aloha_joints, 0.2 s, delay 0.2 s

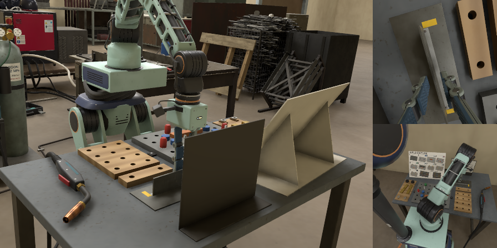R joints 28 57 17 75 -18 51 -97, 605 -185 61, 0 0 -100, -100 0 0, 26. Torso joints 377. Base. Camera 1297 -835 488, -69 65 -31, 67 74 7
[0.485, 0.999, 0.291, 1.307, -0.316, 0.882, -1.690, 0.19, 0.377, 0.000, 0.000, 0.000]

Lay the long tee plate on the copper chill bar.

[0.483, 1.024, 0.286, 1.305, -0.320, 0.857, -1.689, 0.19, 0.377, 0.000, 0.000, 0.000]
